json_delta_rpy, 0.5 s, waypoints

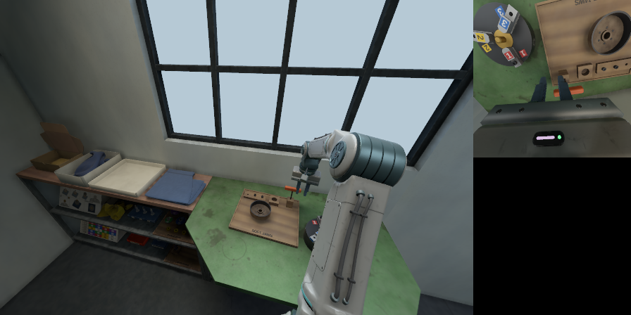R 550 -247 176, 1 -1 -100, 53 85 0, 23. Base. Camera 12 136 735, 84 -13 -53, -15 -99 0

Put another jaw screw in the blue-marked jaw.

{"arm": {"position": {"x": 103.5, "y": 108.2, "z": -16.0}, "rotation": {"roll": 0.4, "pitch": 0.0, "yaw": -25.0}}, "base": {"forward": -0.1, "left": 0.0, "turn_left": 0.0}}
